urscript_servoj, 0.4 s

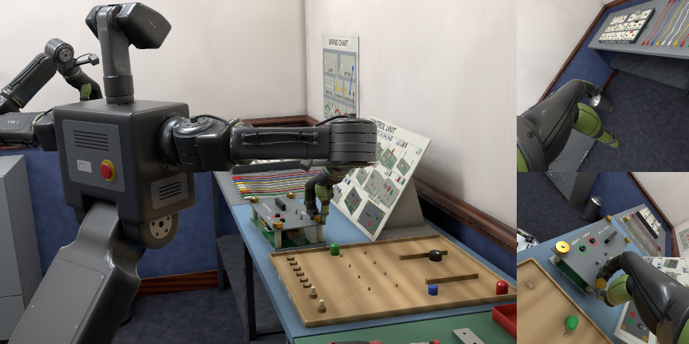R joints 104 77 -118 114 112 -46 -43, 399 -270 83, 0 0 -100, 40 92 0, 17, tips 14 30 124, 24 61 125, 6 63 125, -10 42 56, -22 42 51. L joints 107 104 -64 117 86 -98 29, 299 500 322, 0 0 -100, -94 -35 1, 96, tips 15 12 123, 21 -106 124, 4 -106 125, -13 -107 122, -28 -104 102. Torso joints 358. Base. Camera -821 -1066 579, 75 61 -25, 62 -78 -5
servoj([1.8187, 1.3422, -2.0512, 1.9838, 1.9544, -0.7967, -0.7431]) # right
rq_move(210) # right
set_thumb([0.014, 0.030, 0.124]) # right
set_index([0.024, 0.061, 0.125]) # right
set_middle([0.006, 0.063, 0.125]) # right
set_ring([-0.010, 0.042, 0.056]) # right
set_little([-0.022, 0.042, 0.051]) # right
servoj([1.8677, 1.8186, -1.1158, 2.0441, 1.5041, -1.7184, 0.5123]) # left
rq_move(0) # left
set_thumb([0.015, 0.012, 0.123]) # left
set_index([0.021, -0.106, 0.124]) # left
set_middle([0.004, -0.106, 0.125]) # left
set_ring([-0.013, -0.107, 0.122]) # left
set_little([-0.028, -0.104, 0.102]) # left
set_torso([0.358])
set_base([0.000, 0.000, 0.0000])

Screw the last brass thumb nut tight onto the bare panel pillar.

servoj([1.8582, 1.4166, -2.0981, 2.2075, 1.2817, -0.7251, 0.2880]) # right
rq_move(249) # right
set_thumb([0.017, 0.045, 0.119]) # right
set_index([0.023, 0.055, 0.123]) # right
set_middle([0.006, 0.053, 0.121]) # right
set_ring([-0.010, 0.043, 0.056]) # right
set_little([-0.021, 0.041, 0.052]) # right
servoj([1.8689, 1.8151, -1.1114, 2.0414, 1.5046, -1.7239, 0.5120]) # left
set_torso([0.357])
